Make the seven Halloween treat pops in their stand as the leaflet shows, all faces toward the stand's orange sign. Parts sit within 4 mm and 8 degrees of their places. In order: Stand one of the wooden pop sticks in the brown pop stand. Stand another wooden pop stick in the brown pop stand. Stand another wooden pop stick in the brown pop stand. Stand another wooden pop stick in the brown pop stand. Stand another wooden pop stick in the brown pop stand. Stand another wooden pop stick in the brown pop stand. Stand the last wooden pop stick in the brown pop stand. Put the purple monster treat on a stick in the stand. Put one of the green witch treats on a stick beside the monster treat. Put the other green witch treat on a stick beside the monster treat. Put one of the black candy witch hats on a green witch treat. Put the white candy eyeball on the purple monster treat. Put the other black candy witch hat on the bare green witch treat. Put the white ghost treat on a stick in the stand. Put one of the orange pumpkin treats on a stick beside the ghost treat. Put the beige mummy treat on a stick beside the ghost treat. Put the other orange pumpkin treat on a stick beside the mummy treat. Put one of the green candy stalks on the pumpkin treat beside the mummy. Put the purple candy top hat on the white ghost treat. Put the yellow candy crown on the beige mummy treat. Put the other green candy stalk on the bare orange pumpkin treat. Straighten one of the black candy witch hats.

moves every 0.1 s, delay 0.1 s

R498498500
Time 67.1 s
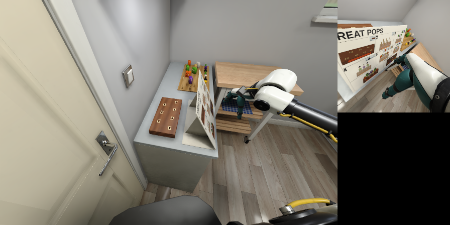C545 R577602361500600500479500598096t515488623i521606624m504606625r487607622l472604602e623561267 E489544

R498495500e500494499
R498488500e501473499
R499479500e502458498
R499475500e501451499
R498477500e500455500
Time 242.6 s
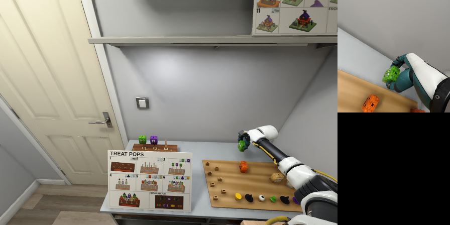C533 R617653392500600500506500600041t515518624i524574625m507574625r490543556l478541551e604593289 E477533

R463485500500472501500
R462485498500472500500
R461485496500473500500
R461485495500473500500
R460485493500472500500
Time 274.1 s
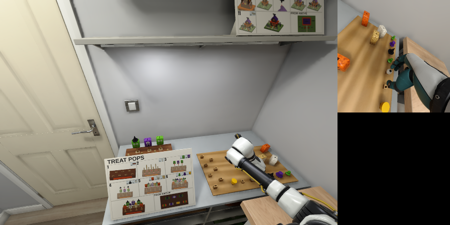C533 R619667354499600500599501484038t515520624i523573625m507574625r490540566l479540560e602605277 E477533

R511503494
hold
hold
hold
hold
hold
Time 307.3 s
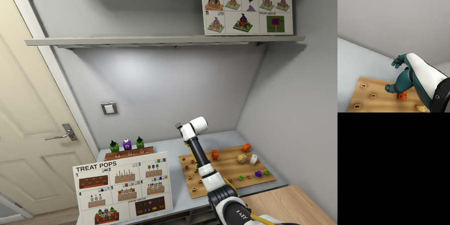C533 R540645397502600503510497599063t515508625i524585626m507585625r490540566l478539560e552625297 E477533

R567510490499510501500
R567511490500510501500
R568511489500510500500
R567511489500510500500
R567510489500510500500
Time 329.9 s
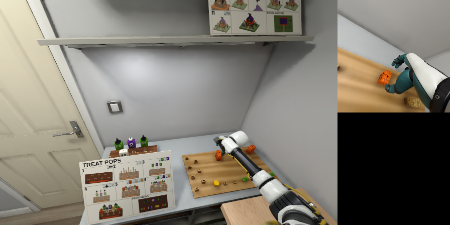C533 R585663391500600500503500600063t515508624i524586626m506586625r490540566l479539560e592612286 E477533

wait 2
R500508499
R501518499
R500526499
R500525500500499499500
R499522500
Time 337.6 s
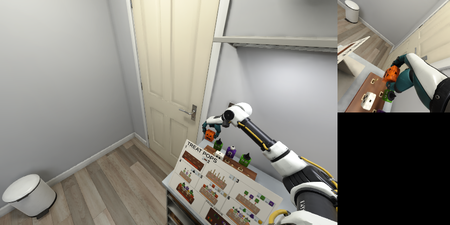C533 R560625386500600500427500568043t516516624i524575625m507575625r490542556l478542551e600592295 E477533

hold
hold
hold
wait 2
R499500499
R499508499
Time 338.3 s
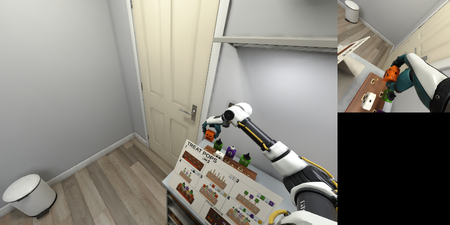C533 R560625386500600500427500568043t516516624i524575625m507575625r490542556l478542551e600592295 E477533

R498517500
R498527500
R498533500
R498534500
R498529500
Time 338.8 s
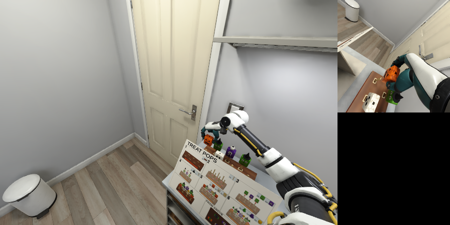C533 R559637386500600500427500568043t516516624i524575625m507575625r490542556l478542551e597598294 E477533

R498523500
R499517499
R499509499
hold
hold
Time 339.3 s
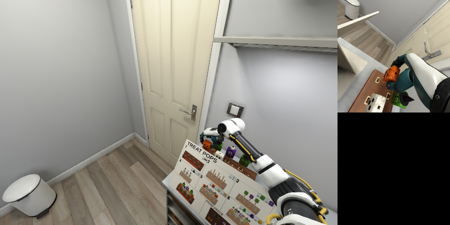C533 R559647386500600500427500568044t516516624i524575625m507575625r490542556l478542551e593605293 E477533

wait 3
R499497499
hold
Rt501513498m499494499r500501500
hold
hold
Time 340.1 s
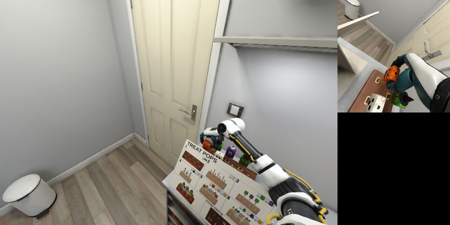C533 R559646386500600500427500568043t516516624i524575625m506575625r490543556l478542551e593605293 E477533

R499500500
R499502499
R499504499
R499504499
R499504499
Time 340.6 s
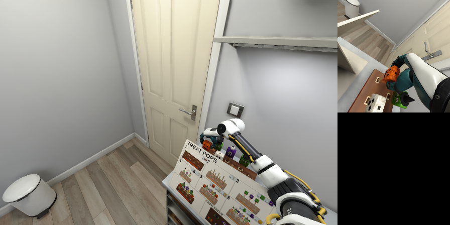C533 R559648386500600500427500568043t516517624i524575625m506575625r490543556l478542551e593605293 E477533

R499504499
R499504499
R499504499
R499503499
R499504499
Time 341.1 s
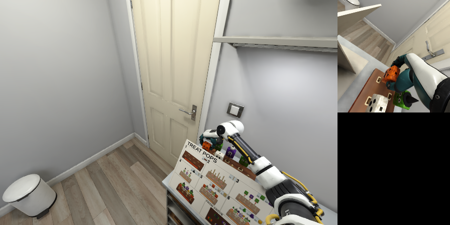C533 R559650386500600500427500568043t516517624i524575625m506575625r490543556l478542551e591607293 E477533

R499504499
R499504499
R499504499
R499504499
R499504499
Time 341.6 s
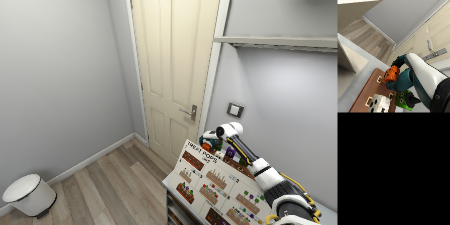C533 R559653386500600500427500568043t516517624i524575625m506575625r490543556l478542551e590608293 E477533

R499503499
R499502499
hold
hold
hold
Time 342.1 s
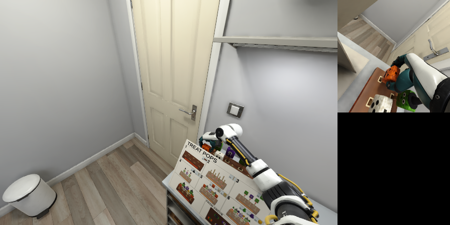C533 R559655386500600500427500568043t516517624i524575625m506575625r490543556l478542551e589609292 E477533

hold
hold
hold
R500499499
R500500499
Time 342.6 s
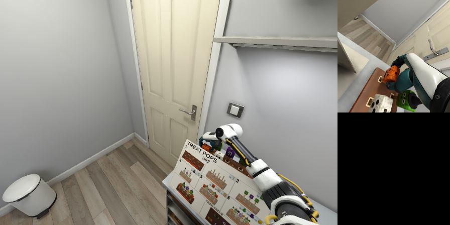C533 R559655386500600500427500568043t516517624i524575625m506575625r490543556l478542551e589609292 E477533

hold
Rt500512498
R499498499
hold
hold
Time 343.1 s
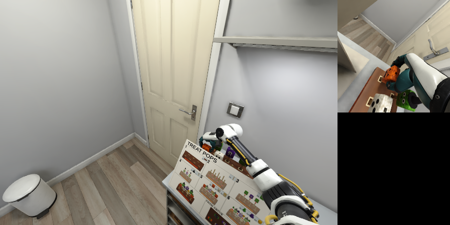C533 R559655387500600500427500568043t515516624i524575625m506575625r490543556l478542551e590609293 E477533

hold
hold
hold
Rt500509499i500496499m500496499
Rt500503500i500499500m500498500
Rt500499500i500501500m500501500
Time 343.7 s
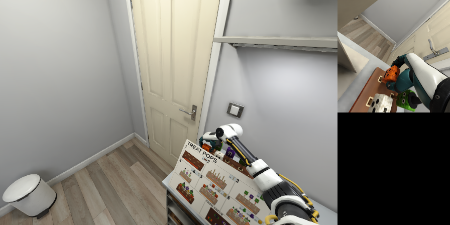C533 R559655386500600500427500568044t515516624i524575625m506575625r490543556l478542551e590609292 E477533

Rt500497500i500503500m500503500
Rt500495500i500505500m500505500
Rt500495500i500506500m500507500r500498503l500498504
Rt500498500i500504500m500504500r500499503l500499503
Rr500498506l501498506
R499496499r500500504l500500503
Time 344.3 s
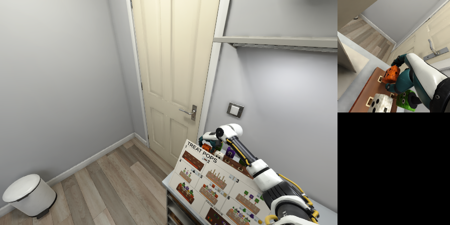C533 R559655386500600500427500568057t515511624i524582625m506582626r490542559l478540553e590609292 E477533

R499486499r500500504l500500503
R500473500r500500502l500500502
R503458503501501499500r500500502
R507450507502502498500r500500502
R514454516504505496500l501500501
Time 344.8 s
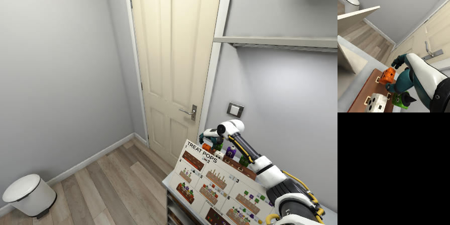C533 R560647387500600501427500569056t515511624i524582625m506582626r490541564l478540558e593605293 E477533

R521465524506508494500r500499501
R522479525506508493500r500499501
R518487520505506494500l500499501
R510493511
R504496504501502498500
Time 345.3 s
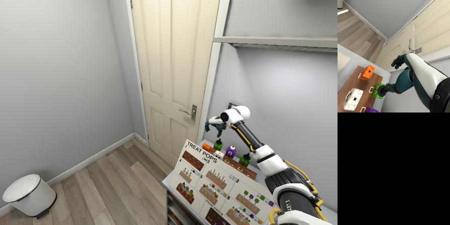C533 R569632397509599508435500576056t515511624i524582625m506582626r490540566l479539559e592601299 E477533

hold
hold
hold
hold
hold
B500500496
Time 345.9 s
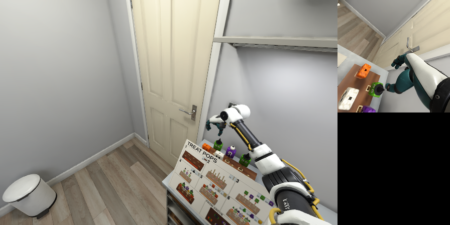C533 R570631399511599509436500577056t515511624i524582625m506582626r490540566l479539560e590601300 E477533

B500500488
B500500479
B500500471
B500500463
B500500456
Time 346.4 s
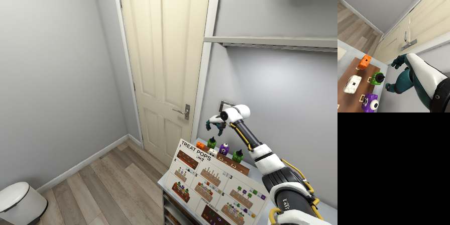C533 R570631399511599509436500577056t515511624i524582625m506582626r490540566l479539560e590601301 E477533

B500500448
B500500442
B500500436
B500500431
B500500427
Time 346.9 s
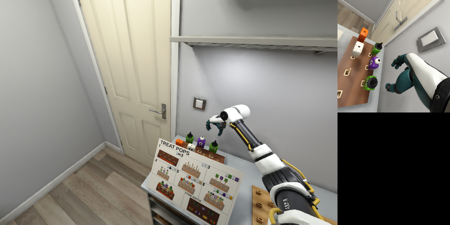C533 R570631399511599509436500577056t515511624i524582625m506582626r490540566l479539560e589601302 E477533

B500500423
B500500420
B500500418
B500500418
B500500418
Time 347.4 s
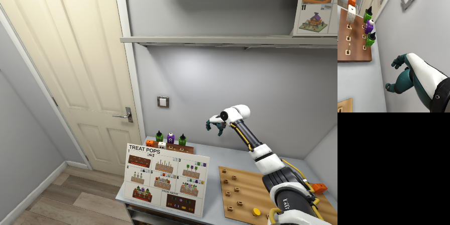C533 R570631399511599509436500577056t515511624i524582625m506582626r490540566l479539560e590601300 E477533

B500500417
B500500419
B500500422
B500500426
B500500431
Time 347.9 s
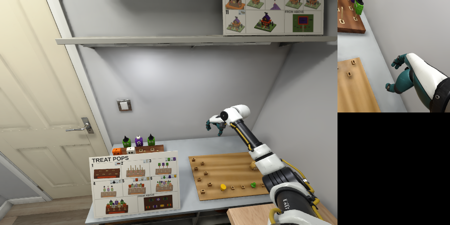C533 R570631399511599509436500577056t515511624i524582625m506582626r490540566l479539560e588601302 E477533

B500500435
B500500440
B500500447
R499498499 B500500454
B500500462
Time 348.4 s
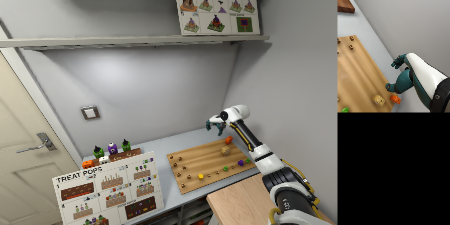C533 R570631399511599509436500577056t515511624i524582625m506582626r490540566l479539560e589601301 E477533

B500500470
B500500479
B500500487
hold
hold
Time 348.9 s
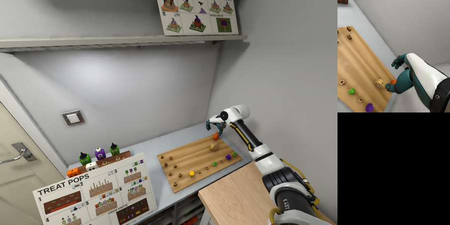C533 R570631399511599509436500577056t515511624i524582625m506582626r490540566l479539560e590601300 E477533

R500500500t500502500i500499500m500498500 B500500500
R503510503501501499500t500505500i500495500m500495500
R508523508502503497500t500505500m500495500
R513538514503505496500t500505500i500495500m500496499
R516547518504506495500i500499500r500500499l500500499
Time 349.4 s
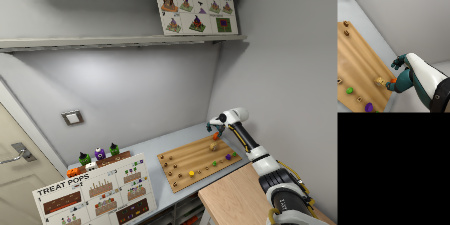C533 R572637401513599510438500578047t515515624i524578625m506578626r490540566l479539560e588603300 E477533

R517552519504506494500i500498500m500499500r499500500l500501500
R517549518504506494500t500503500i500498500m500498500r500500499l500500499
R514540515504505495500t500499500i499500500m500501500r500500501l501500500
R511529511503504496500t500499500i500500501m501500500
R506515505t500499500i500501500
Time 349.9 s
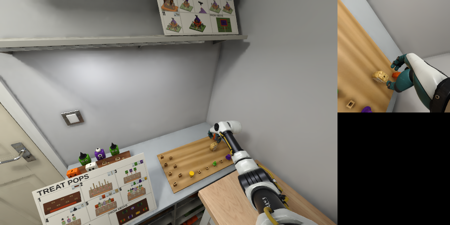C533 R581661410522597514446501584043t515518624i523576625m506576625r490540566l479539559e575610305 E477533

R502504501
hold
Rm499500500
R499497498501500500500i500499500
hold
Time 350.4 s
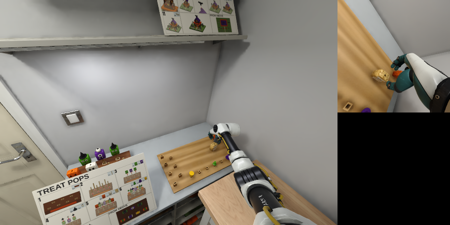C533 R582664412523596514447500585044t515517624i524576625m506576625r490540567l479539559e572610307 E477533

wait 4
R500498498
R500497497
hold
hold
hold
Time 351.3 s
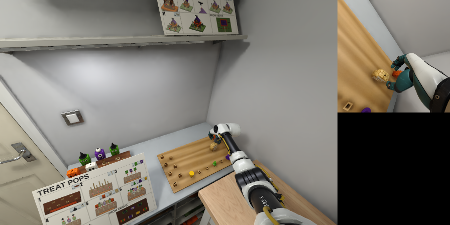C533 R582663411523596515447500585043t515517624i524575625m506576625r490540567l479539559e573610306 E477533

R500508498
R501518498
R500525497500499500500
R499524498
R499521498
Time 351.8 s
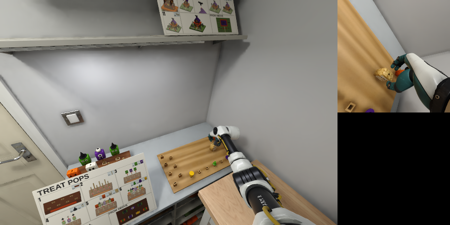C533 R583670411523596515446500584043t515517624i524575625m506576625r490540567l479539559e570610307 E477533

R499517498
R499508498
hold
hold
hold
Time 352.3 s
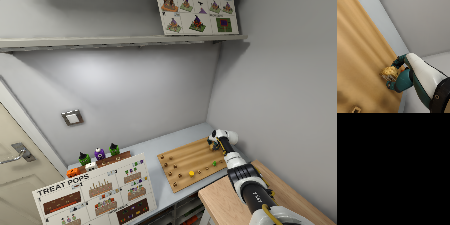C533 R582677411523596515446500584043t515517624i524575625m506576625r490540567l479539559e566609310 E477533

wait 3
Rt500505500i500495500m500495500
hold
Ri500495500m500495500
Rt500504500i500495500m500495500
Rt500504500i500495500m500495500
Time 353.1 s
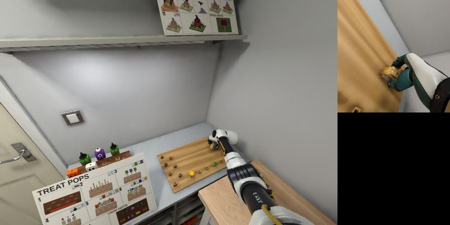C533 R582677411523596515446500584033t515522624i524570625m506570625r490540567l479539559e566609310 E477533

Rt500504500i500495500m500495500
Rt500504500i500495500m500495500
Rt500499500i500499500m500495500
Rt500504499i500499499m500499499r500500499
Rt501509498i499497499m500499499r500500497l500501498
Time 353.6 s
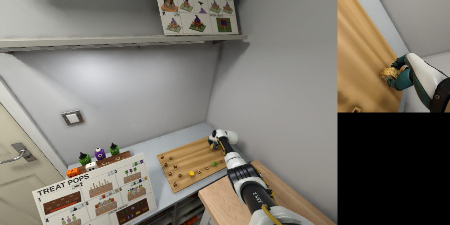C533 R582677411523596515446500584026t515524625i524565626m506564626r490540567l479539559e566609310 E477533

Rt501513497i499495499m500497498l500500497
Rr500500497
Ri499493498m500494498r500500497l501500498
Rr500500497l501501498
Rr500500497l501501498
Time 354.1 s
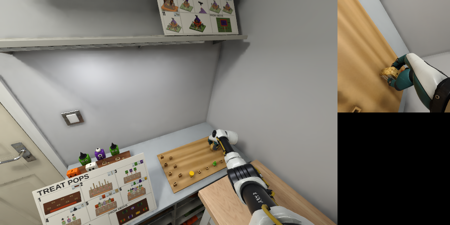C533 R582677411523596515446500584023t515527624i523565625m506565625r490540562l479539556e566609310 E477533

Rr500500497l500500498
hold
R499495498r500501497l500500498
R499485498
R497472499
R487460501500501500500r499501499l500501499
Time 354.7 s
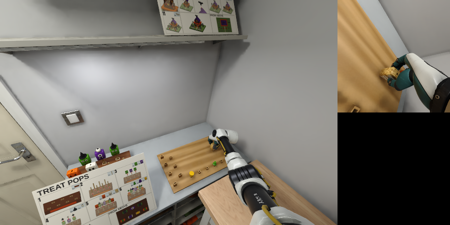C533 R582675411523596515446500584023t515527624i523564625m506564625r490541557l479540552e567610309 E477533

R474456503500502500500
R457461506500503500500
R444469509500503500500i500494499r500501499l500501499
R437473511500503500500
R436475511500503500500
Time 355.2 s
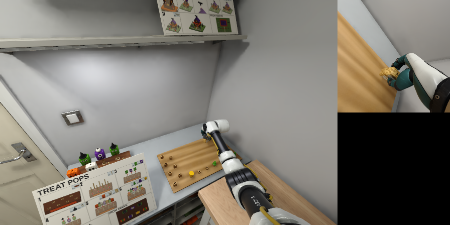C533 R564657414524596514449500586023t515527624i524564625m506564625r490542556l478541551e564613307 E477533

R437475510500504500500
R438476510500504500500
R438475510500503499500
R438476510500503499500
R442477509500503500500
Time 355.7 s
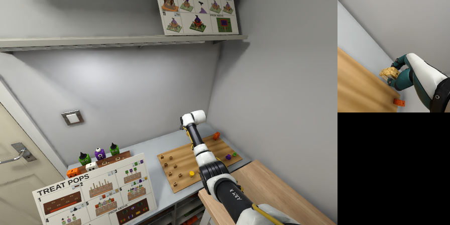C533 R534646419525596512454500589022t515527624i524564626m506564625r490542556l478542551e542611314 E477533

R449479508500503500500
R459483506501502500500
R469487504501502500500
R483492501
hold
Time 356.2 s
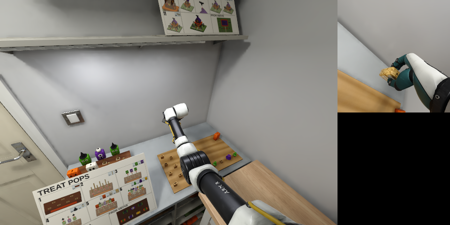C533 R513639423525596512458500591022t515527624i524564626m506564625r490542556l478542551e524603318 E477533

hold
hold
hold
hold
B499504500
R499498498 B498510500
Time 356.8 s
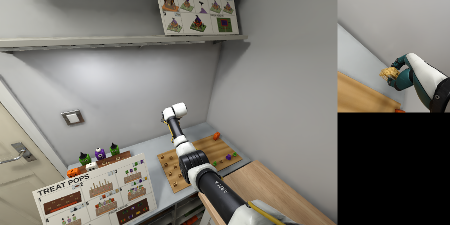C533 R513638423525596512458500591022t515527624i524564626m506564625r490542556l478542551e523602318 E477533

B497518500
B496526501
B495533501
B494539501
B493545500
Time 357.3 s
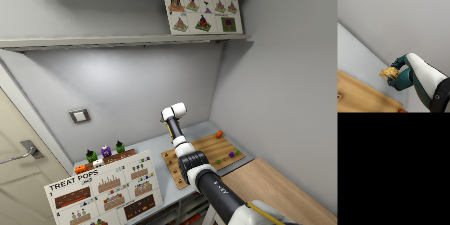C533 R511638422525596512458500591022t515527624i524564626m506564625r490542556l478542551e520602316 E477533

B493550501
B492554501
B491558501
B490561501
B490563501
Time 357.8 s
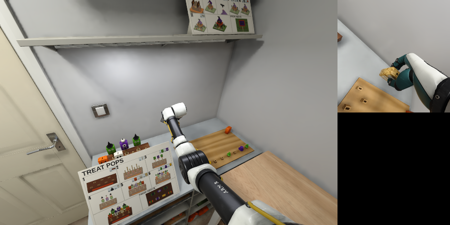C533 R512639423525596512458500591022t515527624i524564626m506564625r490542556l478542551e522602318 E477533

B490565501
B490564501
B490563501
B491561501
B491559501
